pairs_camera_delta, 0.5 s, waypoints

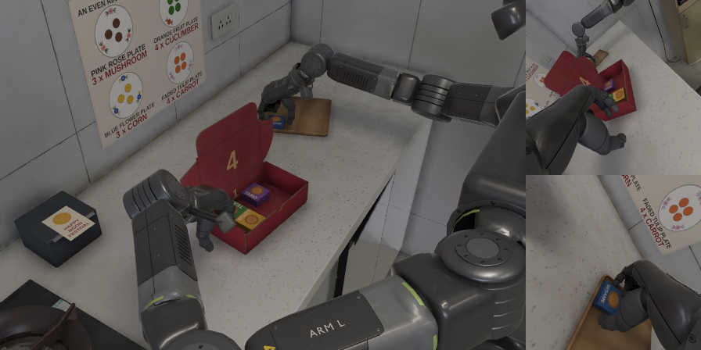R 37 -155 1410, 3 67 74, -99 -9 11, 38, tips 15 9 125, 15 81 125, 7 44 74, -10 40 66, -22 39 59. L -85 108 925, 6 70 71, -42 66 -62, 40, tips 15 -19 124, 24 -74 125, 6 -74 125, -10 -40 66, -21 -39 60. Base. Camera 777, 0 -79 -62

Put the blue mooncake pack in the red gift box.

R: position x=-1 y=+3 z=+3 rotation rx=+0.0 ry=+0.3 rz=+0.3 grip=-9 thumb thumb_x=+0 thumb_y=+4 thumb_z=+0 index index_x=+0 index_y=-8 index_z=+0 middle middle_x=+0 middle_y=+0 middle_z=+0 ring ring_x=+0 ring_y=+0 ring_z=+0 little little_x=+0 little_y=+0 little_z=+0 | L: position x=+0 y=+0 z=+0 rotation rx=+0.0 ry=+0.0 rz=+0.0 grip=+1 thumb thumb_x=+0 thumb_y=+0 thumb_z=+0 index index_x=+0 index_y=-1 index_z=+0 middle middle_x=+0 middle_y=-1 middle_z=+0 ring ring_x=+0 ring_y=+0 ring_z=+0 little little_x=+0 little_y=+0 little_z=+0 | base forward=+0 left=+0 turn_left=+0.0
